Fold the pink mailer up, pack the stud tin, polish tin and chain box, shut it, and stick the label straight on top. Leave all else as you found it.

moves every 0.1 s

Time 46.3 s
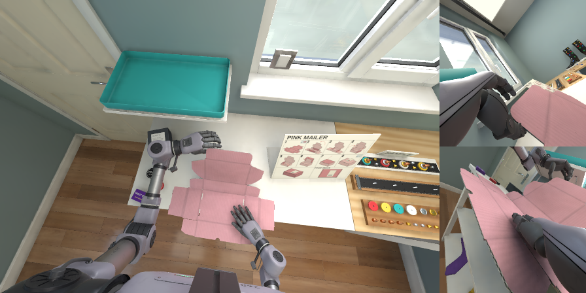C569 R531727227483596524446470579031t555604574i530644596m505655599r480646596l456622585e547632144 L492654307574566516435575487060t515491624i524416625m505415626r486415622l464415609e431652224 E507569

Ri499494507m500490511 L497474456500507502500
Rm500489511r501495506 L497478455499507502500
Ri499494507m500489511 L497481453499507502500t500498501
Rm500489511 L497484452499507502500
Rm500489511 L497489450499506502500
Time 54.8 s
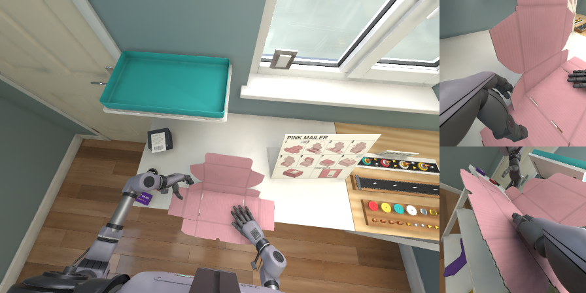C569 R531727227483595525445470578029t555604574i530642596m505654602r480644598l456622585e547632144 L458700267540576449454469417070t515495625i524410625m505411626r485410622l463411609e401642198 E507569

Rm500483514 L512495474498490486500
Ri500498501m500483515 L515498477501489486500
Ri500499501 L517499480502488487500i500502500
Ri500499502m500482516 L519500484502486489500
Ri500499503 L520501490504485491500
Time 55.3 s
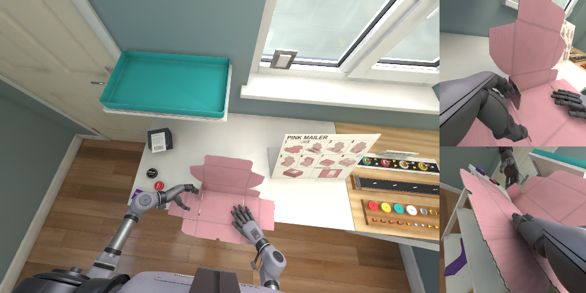C569 R531727227483595525446470578029t555604574i530642596m505654601r480645597l456622585e547632144 L467698256567564461467479408070t515495625i524411625m505411626r485410622l463411609e405638180 E507569

L522502494506485493500
Ri499498504 L523503498509486497500
Rm500481517 L523504501511488503500
Rr500498502 L521504503510491507500
Ri500498502 L517504504508494507500
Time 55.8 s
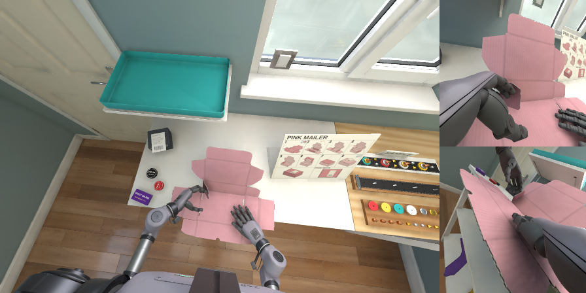C569 R531727227483595525446470578030t555604574i530643597m505653601r480645597l456622585e547632144 L479699257573567489489496401069t515495625i524412625m505411626r485410622l463411609e424637167 E507569

Rr500498503 L510502503505497505500
Rm500481517
L497499500500502501500i500499500
Rr500498502 L490498500498506500500
Rr500499501 L481496502497510501500
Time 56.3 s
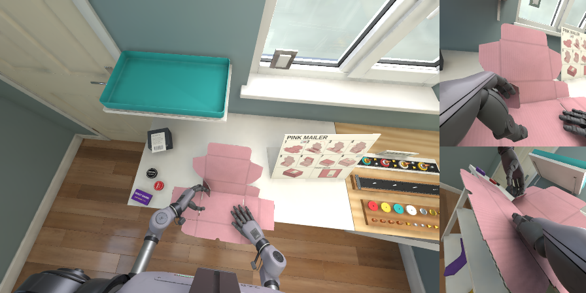C569 R531727227483595525445470578030t555604574i530643597m505653602r480644598l456622585e547632144 L480699258570571491488499401069t515495625i524411625m505411626r485410622l463411609e425638167 E507569

L474494504497513503500
L471495506499515505500
L471496509503515507500
Ri500498503 L474498508506513508500
L477498504509511508500
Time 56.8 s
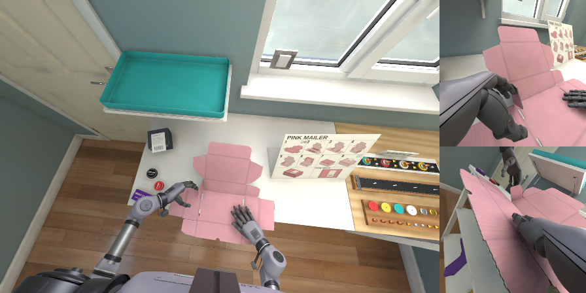C569 R531727227483595525445470578030t555604574i530643597m505653602r480645598l456622585e547632144 L465697261558578476464498407070t515495625i524411625m505411626r485410622l463411609e404636179 E507569

R500505496i500499502 L478498497512510507500
R500499496495501497500 L480498490514508506500
R500492497m500482516 L483498484515507504500
R500485499496499497500i500502498m500484514r500501499 L484497481515507503500
R500483504496494497500i500502497m500485512 L484497480515506503500
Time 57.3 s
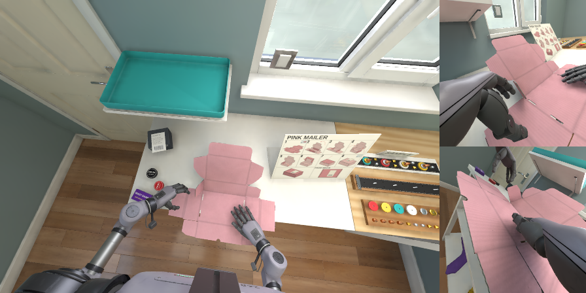C569 R531722227485596523445473579024t555604574i530642599m505642613r480644599l456622585e548630141 L453696256546588490449517416070t515495625i524411625m505411626r485410622l463411609e394627173 E507569

R500486510496488496500m500491507 L484498480516506503500
R501488514497484496500m500498502 L485499479516506503500
R502490514497484496500m500512491 L487499479516506503500
R502490514497484496500i500502497m500515487 L492501473516506502500
R501490514498484496500m500513488 L499504465516506499500
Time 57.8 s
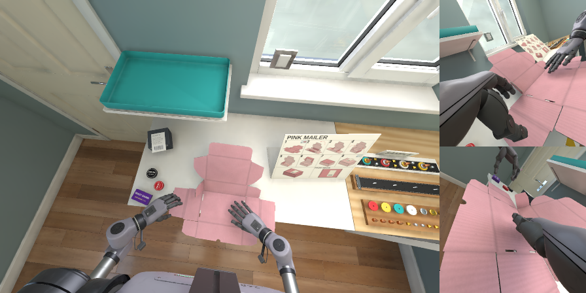C569 R532716234489598514424482563024t555604574i530641600m505644612r480645598l456622585e560633146 L446695245542590512439537430070t515495625i524411625m505411626r485410622l463411609e395617161 E507569

R501489514498483497500 L505507458516506496500
R501490513497483497500m500505494 L510510454515506494500
R502489515497484496500 L514511452515506494500
R502489515497484496500 L515511451515506493500
R501489514498484496500m500501499 L514510456513505494500
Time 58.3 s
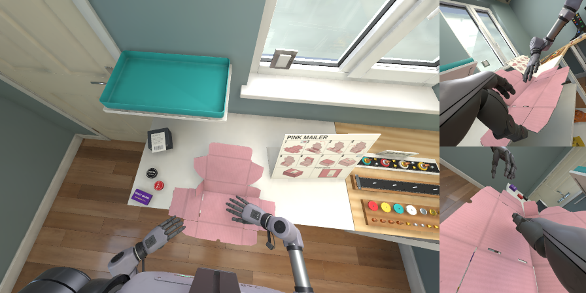C569 R533710241493600506407491536028t555604574i530641600m505653602r480645598l456622585e567640158 L452699220553579532438562451070t515495625i524411625m505411626r485410622l463411609e411615148 E507569

R501490514498484497500 L511508465510505495500
R501492512498487498500 L507506478507504497500
L503503492
R499499501499499499500
hold
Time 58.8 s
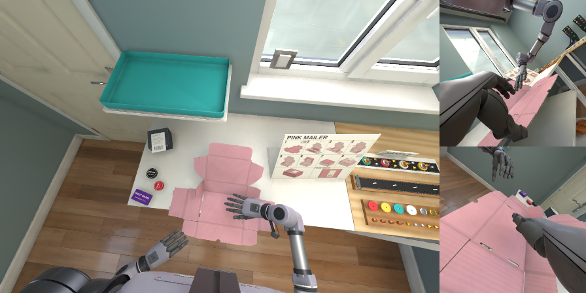C569 R533707245497600503402496519028t555604574i530641600m505653602r480645598l456622585e567645166 L455701210558572538439569461070t515495625i524411625m505411626r485410622l463411609e417616147 E507569

hold
hold
hold
R500501500
hold
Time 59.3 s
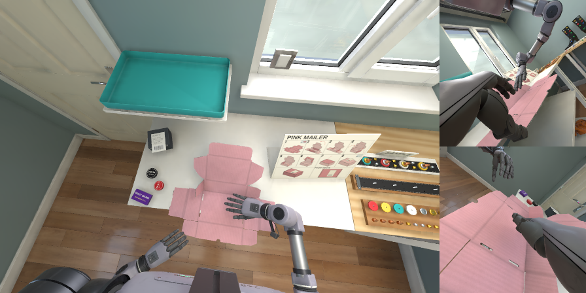C569 R533707245497600503402496520028t555604574i530641600m505653602r480645598l456622585e567645166 L455701210558572538439569461070t515495625i524411625m505411626r485410622l463411609e417616147 E507569

hold
hold
R500497503500496499500
R500495506499493499500
R500496506499495499500
hold
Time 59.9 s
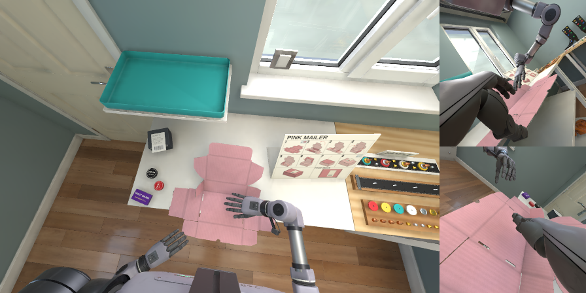C569 R533705247498600502401498513028t555604574i530641600m505653602r480645598l456622585e567646169 L455701211558572538439569461070t515495625i524411625m505411626r485410622l463411609e417616147 E507569

hold
hold
Ri500500499
Rt511492505i499495505m500498503
Rt523467520i498485513m500487511r501494506l500498502
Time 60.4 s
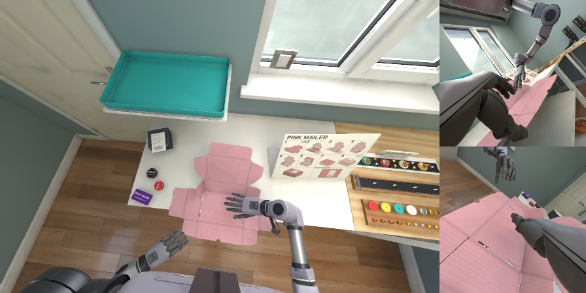C569 R533705247498600502401498513029t561600577i529636606m505652604r480645598l456622585e567646170 L455701210558572538439569461070t515495625i524411625m505411626r485410622l463411609e417616147 E507569

Rt514438539i497478517m500474518r502486513l501494507
Rt480415545i498479514m500460519r503472520l502490510
Rt442414530i498482509m500472511r503470517l504484514
Rt446444512m500482505l503488510
Rt467471499m500492501r501488504
